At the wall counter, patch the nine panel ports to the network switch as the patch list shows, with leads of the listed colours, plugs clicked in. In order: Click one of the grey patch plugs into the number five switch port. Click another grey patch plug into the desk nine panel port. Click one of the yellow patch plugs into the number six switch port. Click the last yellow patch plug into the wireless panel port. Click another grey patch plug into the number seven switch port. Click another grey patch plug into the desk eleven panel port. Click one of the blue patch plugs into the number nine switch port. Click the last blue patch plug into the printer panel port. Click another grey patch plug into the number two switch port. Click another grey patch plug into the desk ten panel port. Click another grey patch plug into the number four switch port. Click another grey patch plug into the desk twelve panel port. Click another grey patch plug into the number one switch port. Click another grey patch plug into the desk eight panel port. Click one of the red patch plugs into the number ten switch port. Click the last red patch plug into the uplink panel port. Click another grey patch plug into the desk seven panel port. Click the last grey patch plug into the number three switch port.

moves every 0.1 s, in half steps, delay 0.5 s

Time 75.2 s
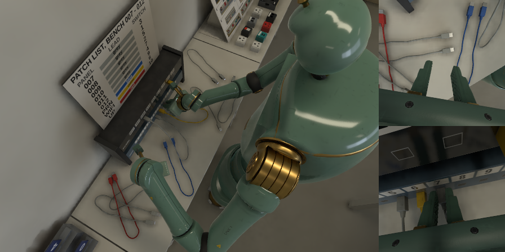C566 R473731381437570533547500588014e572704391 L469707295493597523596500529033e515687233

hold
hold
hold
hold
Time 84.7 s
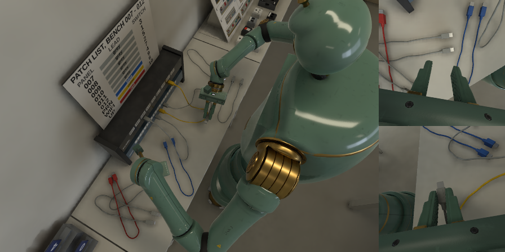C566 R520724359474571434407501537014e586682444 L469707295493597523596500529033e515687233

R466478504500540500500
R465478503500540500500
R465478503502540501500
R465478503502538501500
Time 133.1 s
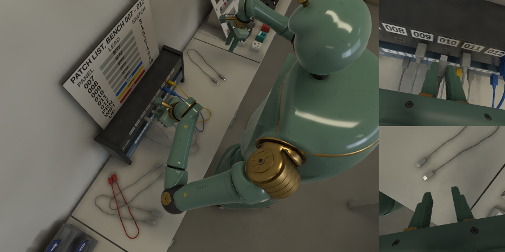C566 R549708445477597493471500596033e625688441 L468706356438571533547500588014e491683268

L498500503
L493500505
L491498505
L492498504
L492500504
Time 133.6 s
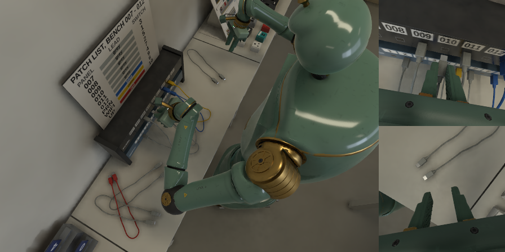C566 R549708445477597493471500596033e625688441 L468706356438571533547500588014e491683268

L489500504e493492505
L489498504e493492505
L491498505e496494505
L489500507e498498506
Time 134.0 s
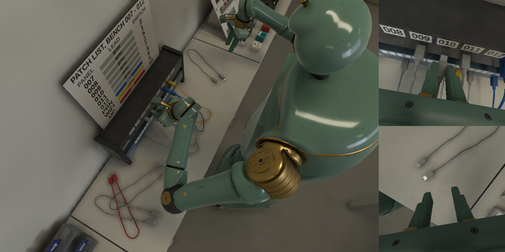C566 R549708445477597493471500596033e625688441 L467706357438571533547500588014e491683268

L489500507e496498505
L487500507e496498505
L487500507e496496505
L484500508e498496506
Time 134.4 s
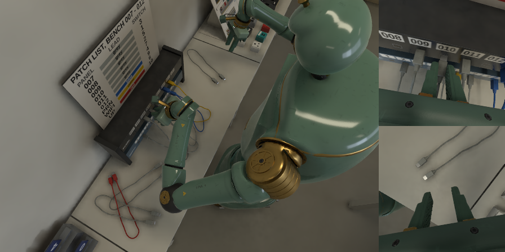C566 R549707445477597493471500596033e625688441 L465706358438571533547500588014e490682269

L483500509e498496506
L487500507e499498504
L496500502
L500500500
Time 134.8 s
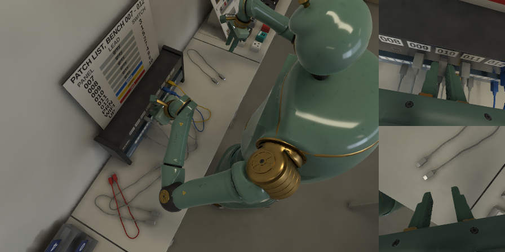C566 R549707444477597493471500596033e625688441 L464706358438571533547500588014e489681270

L504500498
hold
hold
L504500498500500500511
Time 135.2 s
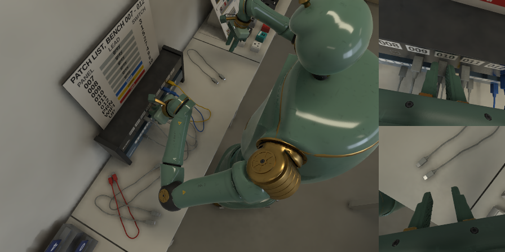C566 R549707445477597493471500596033e625688441 L462706359439572533547500588014e489681270

hold
hold
R500506497500490503500
R497514495497476508500
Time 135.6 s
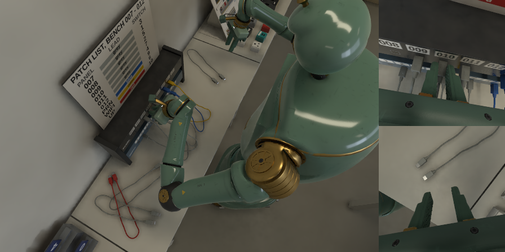C566 R549708445477597493471500596033e625688441 L462706359438571533547500588014e489681270

R496520492494466511500
R496520492494462511500e488536463
R495520491494462511500e488532467 L512484494
R495520491493462512500e495516483 L529462482500500500508
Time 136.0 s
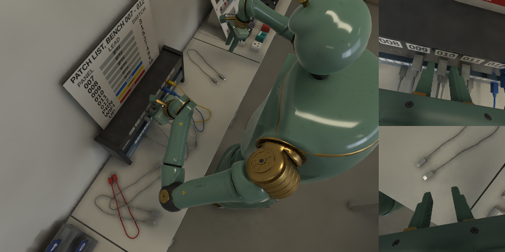C566 R549708445477597493471500596033e625688441 L463706359438571533547500588025e489681270

R496522492493462512500e499506492 L535458459497508495500
R496520492493464509500e493508492 L526470434493518489500
R495520491491464508500e485510490 L516490418490526484500
R495520491491462508500 L507506414486530482500
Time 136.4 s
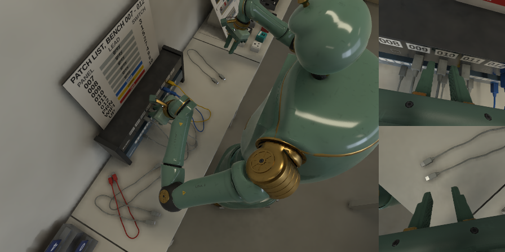C566 R548711444473595484451501587033e624693435 L463706359438571533547500588025e489681270

R495520493491462508500 L501512414486532482500
R495520493489464507500e489492514 L500512416485532483500
R495520493489464507500 L500512413485532483500
R495520493488462506500 L500512413482532484500
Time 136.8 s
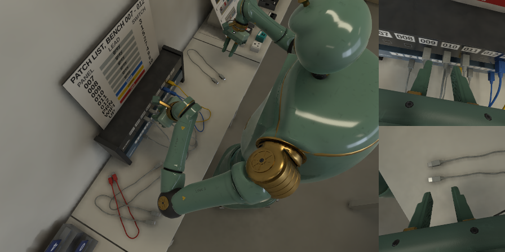C566 R547716442472592471430501571033e622696432 L469700351442574535552500585033e489678262

R496520492488462506500e480486520 L500512416483532486500
R496520492489462504500e480480525 L500512416483532486500
R495520493488464503500e476478527 L501514414483530486500
R495518493488464503500e467478525 L501514414480530487500
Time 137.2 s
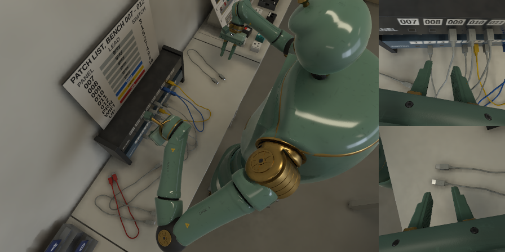C566 R546720440477588458413501549033e619697433 L469701334460583539570500572033e491667241

R495520493489464501500e466476524 L500514416480532490500
R495520493489462501500e460474525 L501512417479532491500
R495520493487462500500e454478520 L501510437484524495500
R495520493488464499500e449480516 L501504470
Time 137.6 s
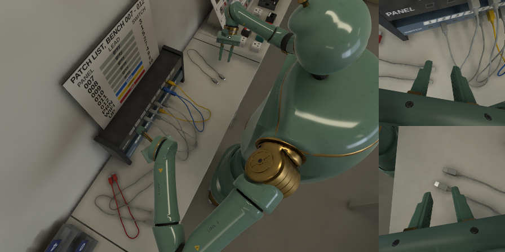C566 R545725439487583445403500524033e615694437 L469704316477591536584500554033e498655226

R493532492490468497500e448484508
R495546493491472498500e447492496 L500500500498500499500
R498540496494480501500 L500500500
hold
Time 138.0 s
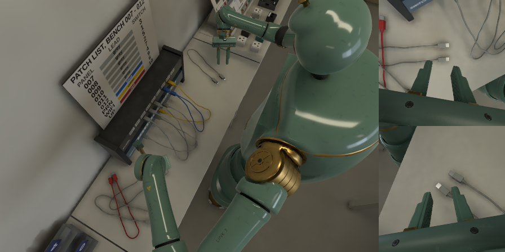C566 R544729437502577436400500497033e607689442 L469707299491596526594500534033e503646218

hold
R500500500
R500500500
hold
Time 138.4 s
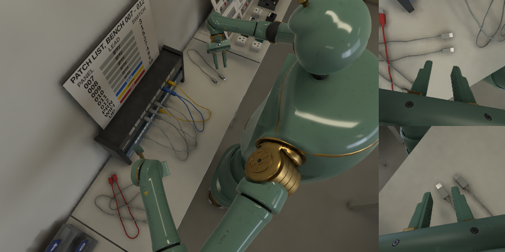C566 R542736436519571432404501473033e596685444 L469708295493597523596500529033e504645217

R504508495492502497500
R508522486481506492500
R508532483479506494500
R506534487488504496500
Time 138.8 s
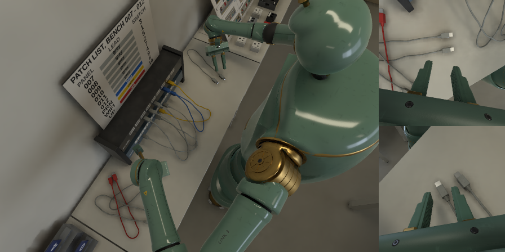C566 R542738436522571433405500469033e594686443 L469708295493597523596500529033e504645217

R503526492
R502512494
R501502498
R500498500502500501467
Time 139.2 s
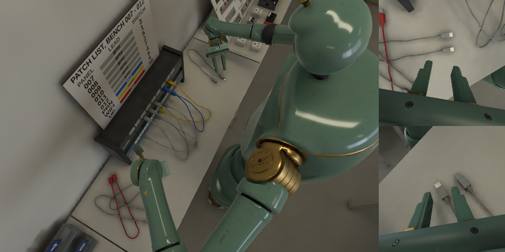C566 R543741435522566428404500471033e592686442 L469708295493597523596500529033e504645217

hold
hold
hold
hold
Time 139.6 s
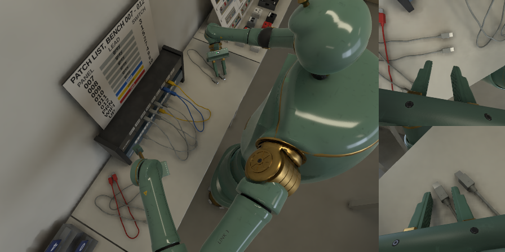C566 R544746433522561424404500473033e590688439 L469708295493597523596500529033e504645218

hold
hold
Re501490511
Re501480521
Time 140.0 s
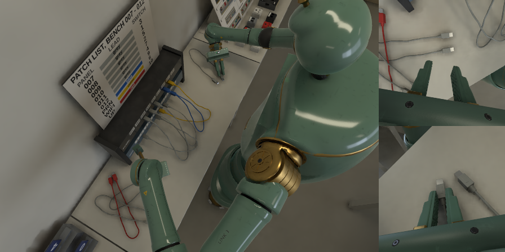C566 R544746433522562424404500473014e590688439 L469708295493597523596500529033e504645217

Re500474526
Re499472524
Re497472523
Re496472522
Re494472521
Re491472518
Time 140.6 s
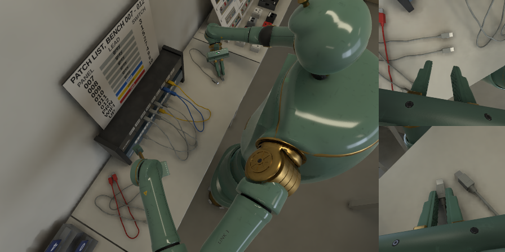C566 R544746433522562424404500472014e590687441 L469708295493597523596500529033e504645218

Re489472517
R504496498503508500500e511472521
R511488493507522501500
R518482486509534502500
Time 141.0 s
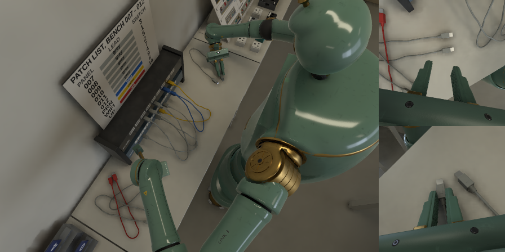C566 R544746433522562424404500473014e590681446 L469708295493597523596500529033e504645217

R521480483510540503500
R519480482509540502500
R519480479507540501500
R520482478506540499500
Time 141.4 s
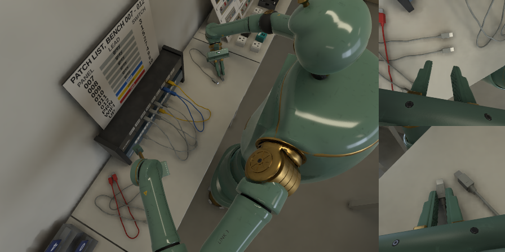C566 R544746432520562424403501474014e589675450 L469708295493597523596500529033e504645217

R520484475504542498500
R520484475503542500500
R518484474500540500500
R517486472500540500500
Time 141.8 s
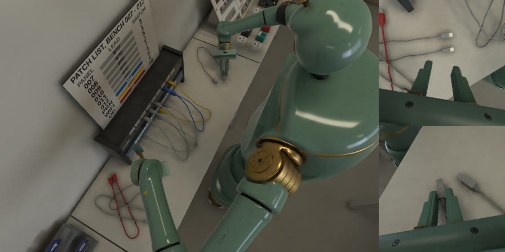C566 R547742429500568427400500500014e608669456 L469707295493597523596500529033e504645217

R511488473501540498500
R505490474504540498500
R500490477505540497500
R493492479505540497500
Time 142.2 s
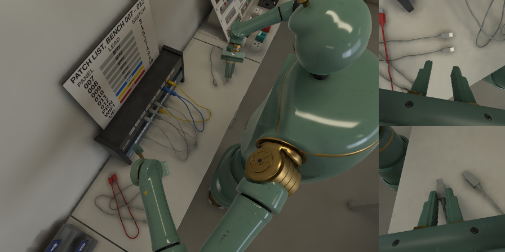C566 R551739424480571433404501529014e623662457 L469708295493597523596500529033e504645217

R486494482507540495500
R482494484508540493500
R481492482506538492500
R478490480505538494500
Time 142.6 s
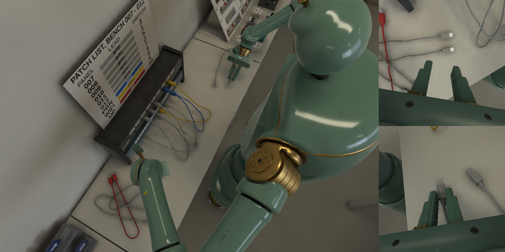C566 R553737419462572442416501555014e632655457 L469708295493597523596500529033e504645217

R473486476505540494500
R462478468504542495500
R447468454502542497500
R436460442502542501500
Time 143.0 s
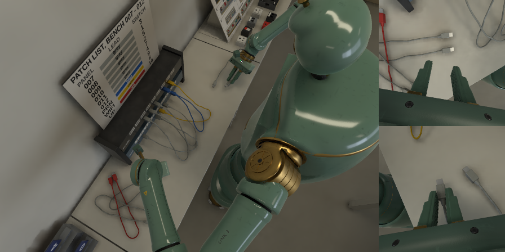C566 R551735415451576458435500576014e634653457 L469708295493597523596500529033e504645218

R429454434500542503500
R426450429500540503500
R426448426500538503500
R424450425502536504500
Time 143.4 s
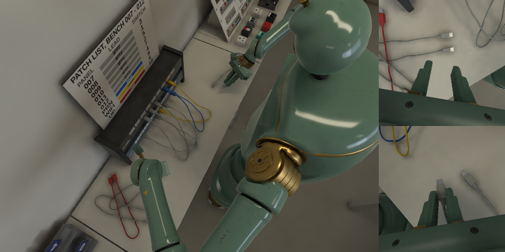C566 R545732409445579474458501591014e632659456 L469708295493597523596500529033e504645218

R418452426502532507500
R414458428501528508500
R412462431500526510500
R411464432501524511500
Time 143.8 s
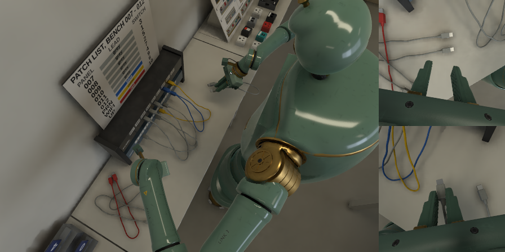C566 R531724396439579491486500599014e619681448 L469707295493597523596500529033e504645218

R411464432503522512500e403508396
R411466432503520512500e407492404
R409466434504520511500e414480409
R409468434504520511500e417468412
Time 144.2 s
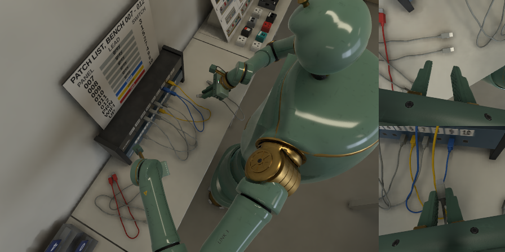C566 R514714382435576506510500600014e595700427 L469708295493597523596500529033e504645218

R409470431506520512500e415452423
R415478436504520511500e423446432
R428494446503516510500
R448516459502510507500
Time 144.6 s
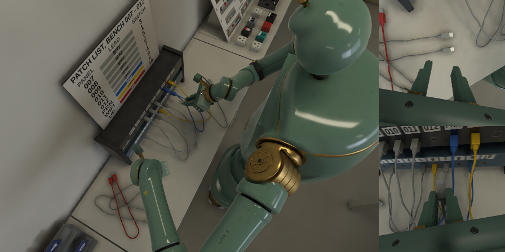C566 R495707369432570519527500596014e575703404 L469708295493597523596500529033e504645218

R473540479502504504500
R492556494
R499564502
R502564501e504504514
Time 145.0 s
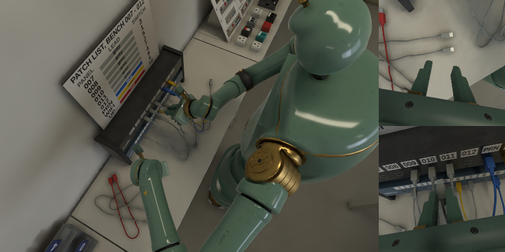C566 R477701356431564533543499590014e558694387 L469708295493597523596500529033e504645218

R500562500e503502512
R502560501e504504508
R500560503e503506505
R498556509e502504507
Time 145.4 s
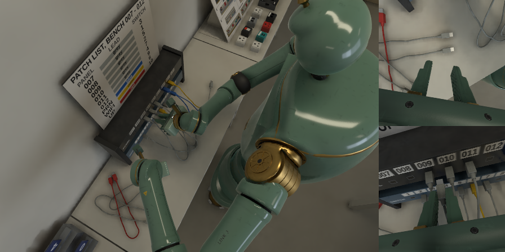C566 R469708350431561538548500588014e554691382 L469708295493597523596500529033e504645218

R492548514
R490536515
R494518508
hold
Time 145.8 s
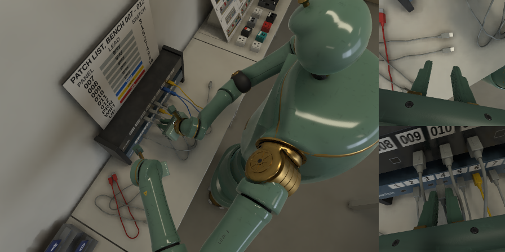C566 R469720350431562537547500588014e555692384 L469708295493597523596500529033e504645217

hold
hold
hold
R499500502
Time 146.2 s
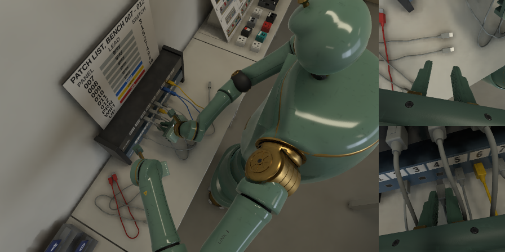C566 R468731353431562537547500588014e555692385 L469708295493597523596500529033e504645217

R496498505
R493498505498500499500
R491498505
R491498505500500497500
R491498505
R491498505
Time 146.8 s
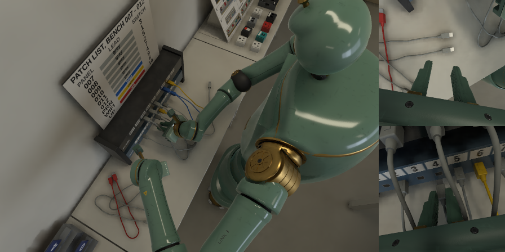C566 R468732353431562537547500588014e555692385 L469708295493597523596500529033e504645217

R491498505
R491500505
R488500506
R487500507
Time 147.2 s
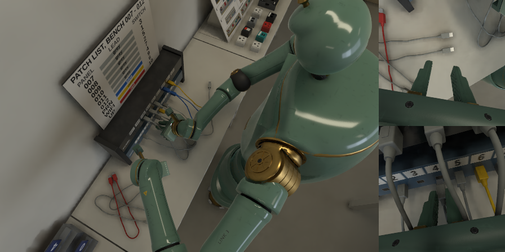C566 R466731354431563537547500588014e554691385 L469708295493597523596500529033e504645217

R485500509
R484500510
R481500511
hold
